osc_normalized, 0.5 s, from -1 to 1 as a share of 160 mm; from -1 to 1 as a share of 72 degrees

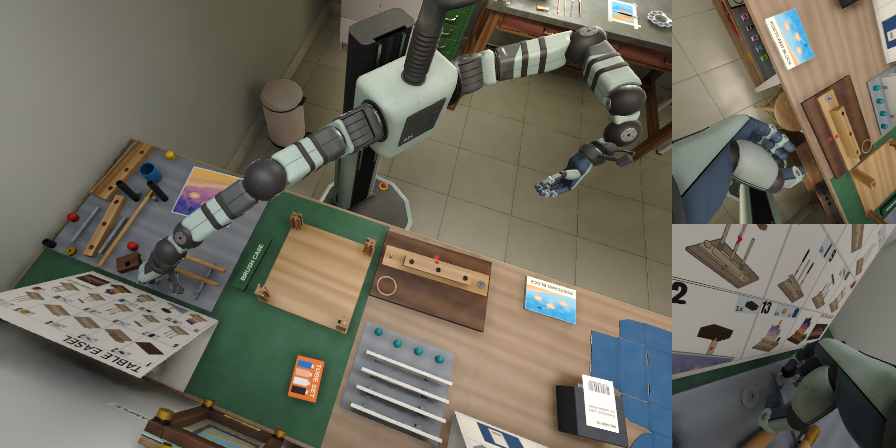R 78 -846 51, 0 1 -100, -40 -92 -1, 22, tips 13 15 91, 13 63 91, 5 37 62, -8 34 55. L 474 139 244, -32 -91 -28, -39 -14 91, 20, tips 12 -23 105, 18 -55 105, 4 -55 105, -10 -56 102. Base. Camera 526 -590 962, -33 26 -91, 55 83 3

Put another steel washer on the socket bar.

[0.022, 0.051, -0.165, 0.001, 0.004, -0.003, 0.45, 0.000, 0.000, 0.000, 0.000, 0.000, 0.000, 0.000, 0.000, 0.000, 0.000, 0.000, 0.000, 0.000, 0.000, 0.000, 0.000, 0.000, 0.000, 0.52, 0.000, 0.000, 0.000, 0.000, 0.000, 0.000, 0.000, 0.000, 0.000, 0.000, 0.000, 0.000, 0.000, 0.000, 0.000]
